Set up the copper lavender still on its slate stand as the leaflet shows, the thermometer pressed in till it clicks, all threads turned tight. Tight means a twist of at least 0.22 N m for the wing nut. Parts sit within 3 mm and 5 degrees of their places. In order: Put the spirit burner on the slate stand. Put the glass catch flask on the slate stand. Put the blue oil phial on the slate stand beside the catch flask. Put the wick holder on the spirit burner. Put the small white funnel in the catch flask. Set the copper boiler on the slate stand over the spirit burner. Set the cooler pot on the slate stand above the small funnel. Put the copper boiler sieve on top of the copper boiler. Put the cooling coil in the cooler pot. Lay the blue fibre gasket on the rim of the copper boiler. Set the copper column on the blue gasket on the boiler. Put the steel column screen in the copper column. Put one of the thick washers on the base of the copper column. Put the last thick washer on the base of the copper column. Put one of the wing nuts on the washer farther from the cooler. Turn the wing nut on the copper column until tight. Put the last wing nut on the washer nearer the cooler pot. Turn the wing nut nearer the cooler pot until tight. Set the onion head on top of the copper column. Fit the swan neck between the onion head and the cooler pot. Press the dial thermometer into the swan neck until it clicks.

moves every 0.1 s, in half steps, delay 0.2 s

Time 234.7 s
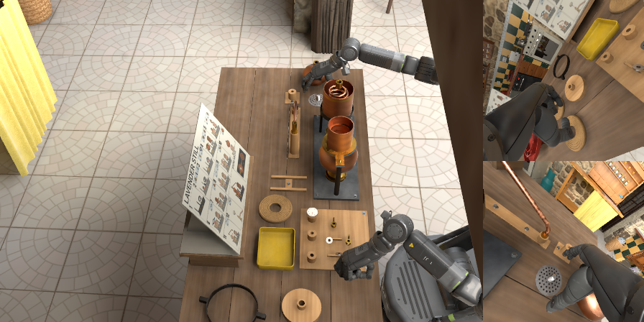C548 R558892695497600500400497508096t515489623i524604625m506604625r490541566l479539559e657852670 L564870465497594466600500492014t517473606i518432608m506456574r490460566l478461560e646838426

hold
hold
hold
L501500498
hold
L502500496
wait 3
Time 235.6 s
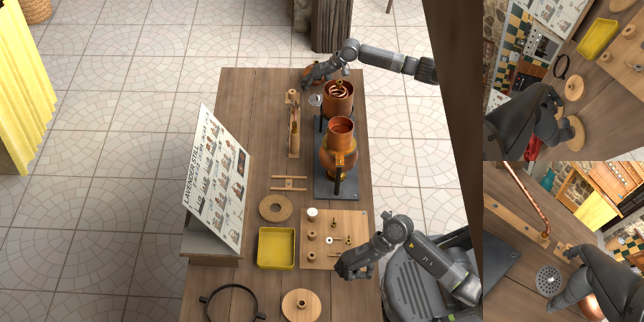C548 R558892695496600500400496508096t515489623i524604625m506604625r490541566l479539559e657852670 L564870465497594466600500492014t517473606i518432608m506456574r490460566l478461560e646838426

R500506496t500508501i500495500m500496500
R500516496i500494500m500495500
R502526496t500508501i500494500m500495500
R501530498t500505500i500495500m500495500
R501524498t500505500i500494500m500495500
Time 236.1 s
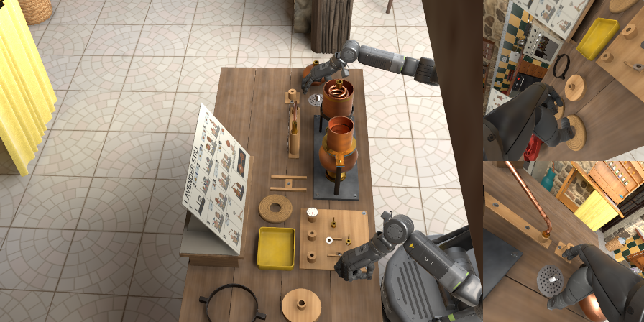C548 R558896694496600500400496508087t515497624i524598625m506600625r490541566l479539559e657854669 L564870465497594466600500492014t517473606i518432608m506456574r490460566l478461560e646838426

R500514500t500504500i500494500m500495500
R500504500t500505500i500494500m500495500
R501500498t500505500i500494500m500495500
Ri500494500m500495500
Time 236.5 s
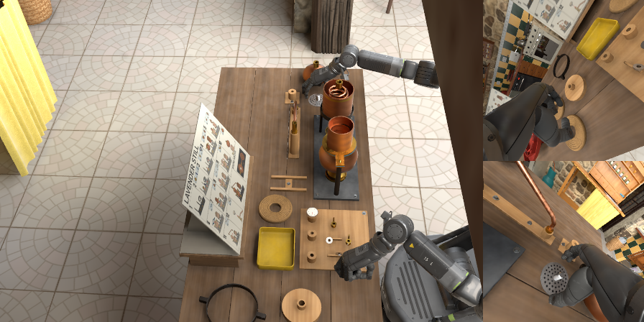C548 R558900694496600500400496508075t515502624i524591625m506594625r490541566l479539559e657855668 L564870465497594466600500492014t517473606i518432608m506456574r490460566l478461560e646838426

Rt500504500i500494500m500495500
Rt500504500i500494500m500495500
Rt500504500i500494500m500495500
Rt500504500i500495500m500495500
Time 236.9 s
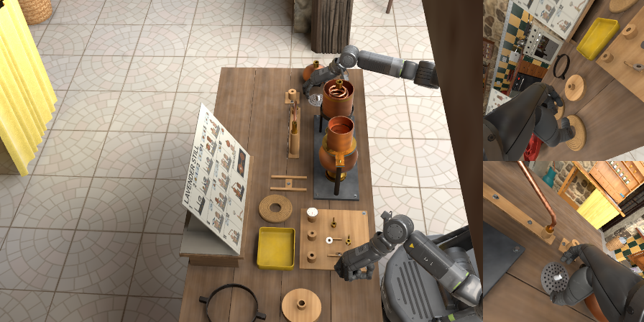C548 R558900694496600500400496508063t515507624i524583625m506588625r490541566l479539559e657855668 L564870465497594466600500492014t517473606i518432608m506456574r490460566l478461560e646838426

Rt500504500i500495500m500495500
Rt500504500i500495500m500495500
Rt500504500i500495500m500495500
Rt500504500i500495500m500495500
